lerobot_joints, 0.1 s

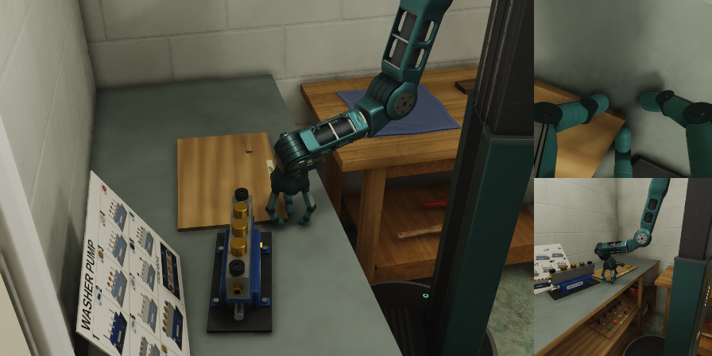R joints -32 7 75 -36 -100 -66, 369 106 15, -1 1 -100, -12 99 1, 39, tips 0 -26 152, 25 15 152, -24 14 152. Torso joints 814. Base. Camera 334 1253 934, 6 -82 -57, -100 -7 -2
{"j1.pos": -31.5, "j2.pos": 7.3, "j3.pos": 75.3, "j4.pos": -35.6, "j5.pos": -99.8, "j6.pos": -66.0, "grip.pos": 26, "thumb_x.pos": 0.0, "thumb_y.pos": -26.4, "thumb_z.pos": 151.9, "index_x.pos": 25.3, "index_y.pos": 14.6, "index_z.pos": 152.4, "middle_x.pos": -23.9, "middle_y.pos": 13.8, "middle_z.pos": 152.1, "t1.pos": 814.2, "forward.pos": 0.0, "left.pos": 0.0, "turn_left.pos": 0.0}

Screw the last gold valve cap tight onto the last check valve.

{"j1.pos": -27.8, "j2.pos": 7.9, "j3.pos": 73.6, "j4.pos": -36.9, "j5.pos": -96.6, "j6.pos": -68.3, "grip.pos": 28, "thumb_x.pos": 0.0, "thumb_y.pos": -28.7, "thumb_z.pos": 152.8, "index_x.pos": 24.2, "index_y.pos": 13.8, "index_z.pos": 152.1, "middle_x.pos": -25.9, "middle_y.pos": 14.8, "middle_z.pos": 153.1, "t1.pos": 813.8, "forward.pos": 0.0, "left.pos": 0.0, "turn_left.pos": 0.0}
